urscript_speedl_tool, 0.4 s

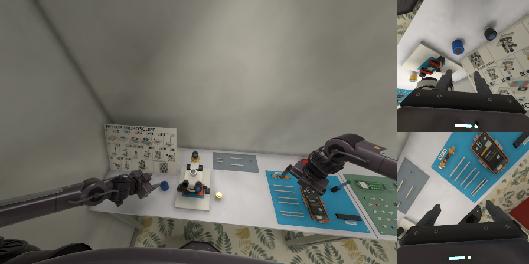R 426 624 247, 2 100 1, 65 -1 -76, 110. L -218 672 294, 28 82 50, -66 -21 72, 54. Base. Head 5 48. Camera 837, 0 74 67, 100 0 0

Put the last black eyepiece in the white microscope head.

speedl(in_tool([-0.001, -0.002, -0.001, 0.00, 0.00, 0.00]), a=5) # right
rq_move(0) # right
speedl(in_tool([0.122, 0.185, 0.103, 0.16, 0.45, -0.54]), a=5) # left
rq_move(131) # left
set_base([0.000, 0.000, 0.000])
set_head([0.00, 0.00])
